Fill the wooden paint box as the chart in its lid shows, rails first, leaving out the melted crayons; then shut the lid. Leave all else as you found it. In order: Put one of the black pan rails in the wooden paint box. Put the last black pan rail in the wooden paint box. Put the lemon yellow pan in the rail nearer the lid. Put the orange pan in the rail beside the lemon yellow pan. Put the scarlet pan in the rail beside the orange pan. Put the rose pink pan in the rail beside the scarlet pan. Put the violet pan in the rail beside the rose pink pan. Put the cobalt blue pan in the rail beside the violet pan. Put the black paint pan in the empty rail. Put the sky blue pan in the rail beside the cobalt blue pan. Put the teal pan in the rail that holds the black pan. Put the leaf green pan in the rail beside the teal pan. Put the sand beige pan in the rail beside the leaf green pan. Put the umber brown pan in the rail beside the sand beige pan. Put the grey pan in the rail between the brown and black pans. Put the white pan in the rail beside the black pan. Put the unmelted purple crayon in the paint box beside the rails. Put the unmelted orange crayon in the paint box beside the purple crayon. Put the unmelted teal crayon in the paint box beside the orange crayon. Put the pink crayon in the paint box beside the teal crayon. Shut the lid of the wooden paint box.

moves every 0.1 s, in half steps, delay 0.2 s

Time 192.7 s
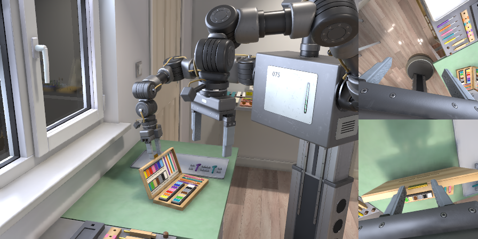C517 R475658611519598491543500590054e494568664 L521583447500600500446500584110e584506451

hold
hold
R504498498
R508496496
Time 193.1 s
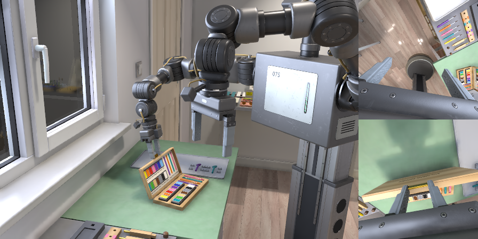C517 R475658611519598491543500590041e494569664 L521583447500600500446500584110e584506451

R518490491
R530486487502500502500
R543484480502500506500
R553484474504500510500
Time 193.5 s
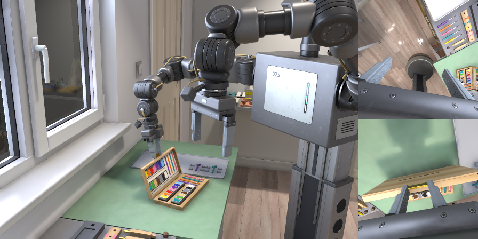C517 R477657610518598491543500590041e494568664 L521583447500600500446500584110e584506451

R563488470504500512500
R567494468506500512500e487498480
R567500468506500512500e479488469
R567508468506500512500e470486451
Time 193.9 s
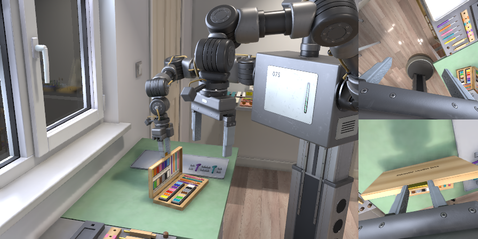C517 R488654605511599494543500590041e494568665 L521583447500600500446500584110e584506451

R567516468504500512500e466488441
R567524468504500510500e463502425
R563530470502500506500e465504419
R561538472
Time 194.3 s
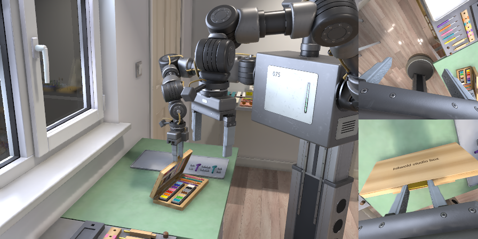C517 R501656598502600499543500590041e489566656 L521583447500600500446500584110e584506451

R555544474500500500500
R551550476
R547556478
R541560481
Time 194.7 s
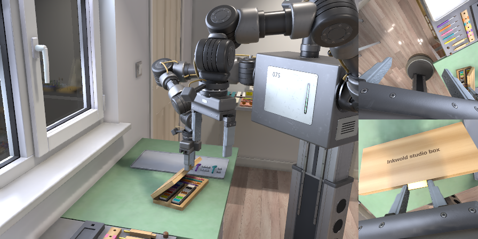C517 R513664593500600500543500590041e482570640 L521583447500600500446500584110e584506452

R533560485
R526556487
R518548491
R512540494
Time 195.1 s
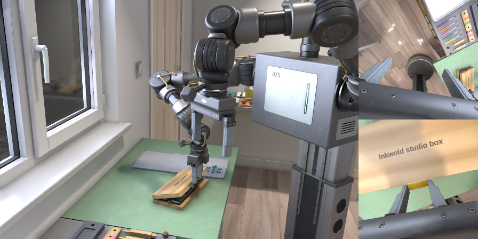C517 R520676589500600500543500590041e481581630 L521583447500600500446500584110e584506452

R508528496
R506518498
R504512498
R504510498
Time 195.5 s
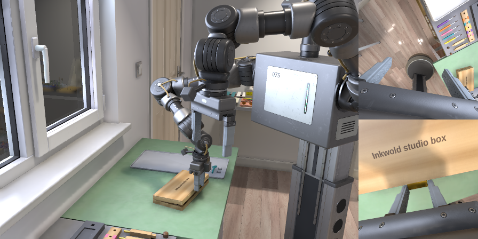C517 R523684588500600500543500590041e483589628 L521583447500600500446500584110e584506452

R504510498
R502508498
R502506498
hold
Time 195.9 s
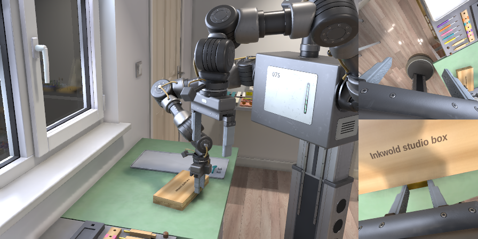C517 R523686588500600500543500590041e483591628 L521583447500600500446500584110e584506452

R502506500
hold
hold
R502504500500500500514
hold
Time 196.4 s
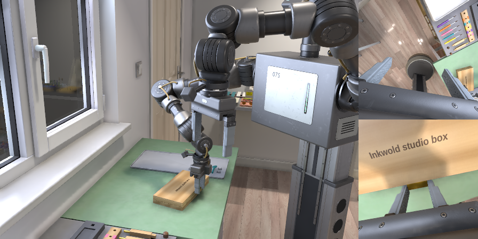C517 R523687588500600500543500590041e484591628 L521583447500600500446500584110e584506452

hold
hold
R500494500
R500486500
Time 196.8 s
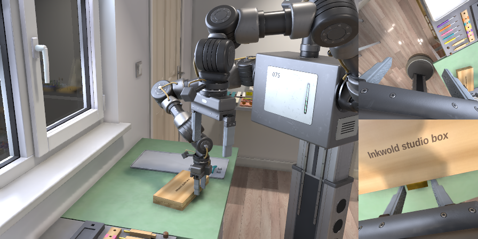C517 R523687588500600500543500590055e484592628 L521583447500600500446500584110e584506452

R500472500
R500454500
R492440496
R480430491
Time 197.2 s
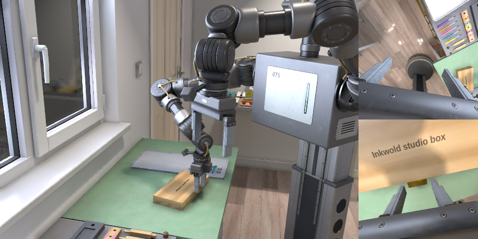C517 R523683588500600500543500590055e483590628 L521583447500600500446500584110e584506452

R465428483
R457430479
R457438479e490426496
R465448483e492430494
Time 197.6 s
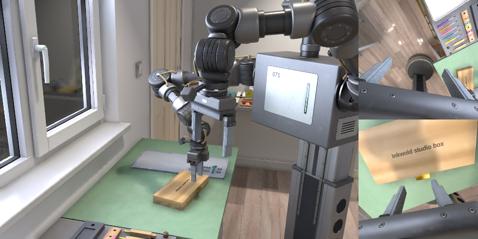C517 R518669585500600500543500590055e480579627 L521583447500600500446500584110e584506452

R474460487e496444494
R484474493e498468500
R492486496e500488502
hold
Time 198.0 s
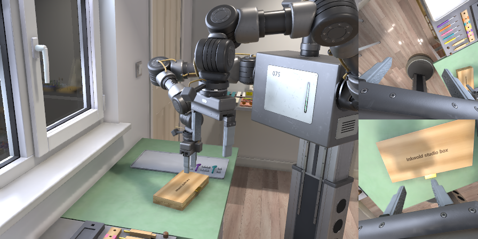C517 R512659582500600500543500590055e479566626 L521583447500600500446500584110e584506451

hold
hold
hold
hold
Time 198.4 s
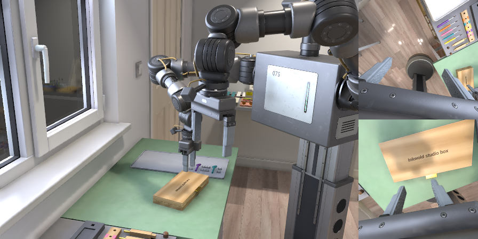C517 R511658582500600500543500590055e478564627 L521583447500600500446500584110e584506451

hold
hold
hold
hold
